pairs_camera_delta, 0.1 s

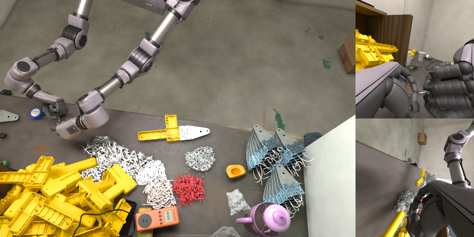R -509 4 1089, 19 96 21, 93 -24 27, 0, tips 15 35 108, 22 55 110, 5 44 66, -12 41 59, -27 38 54. L -512 24 1100, -61 -12 78, 66 -62 43, 0, tips 15 -40 108, 21 -51 109, 5 -45 64, -12 -43 57, -28 -40 52. Base. Camera 1132, 3 -42 -91

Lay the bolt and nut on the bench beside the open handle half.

R: position x=+0 y=+0 z=+0 grip=+4 thumb thumb_x=+0 thumb_y=-5 thumb_z=+0 index index_x=+0 index_y=+5 index_z=+0 middle middle_x=+0 middle_y=+0 middle_z=+1 ring ring_x=+0 ring_y=+0 ring_z=+1 little little_x=+0 little_y=+0 little_z=+1 | L: position x=+0 y=+0 z=+0 thumb thumb_x=+1 thumb_y=-3 thumb_z=-1 index index_x=+0 index_y=+4 index_z=-2 middle middle_x=+0 middle_y=+0 middle_z=+0 ring ring_x=+0 ring_y=+0 ring_z=+0 little little_x=+0 little_y=+0 little_z=+0 | base forward=+0 left=+0 turn_left=+0.0
